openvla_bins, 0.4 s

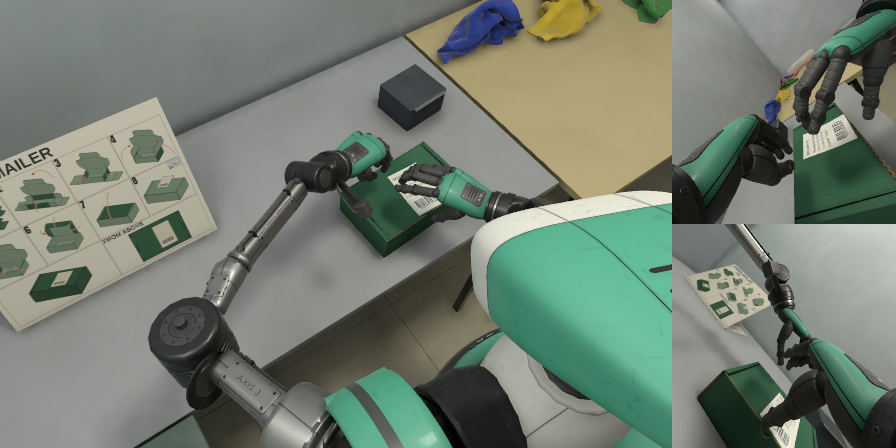R 163 -42 1021, -54 6 84, -70 -58 -41, 92, tips 15 -7 125, 21 101 126, 4 100 125, -13 101 122, -28 99 105. L 83 -106 1053, 24 21 95, -66 75 1, 7, tips 15 -36 124, 21 -58 126, 4 -58 125, -12 -58 122, -28 -61 109. Base. Camera 1777, 2 -52 -85

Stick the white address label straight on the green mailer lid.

135 117 134 128 133 84 243 128 128 128 128 128 128 128 128 128 128 128 128 128 128 128 113 143 144 129 111 103 20 128 128 128 128 128 128 128 128 128 128 128 128 128 128 128 128 128 128
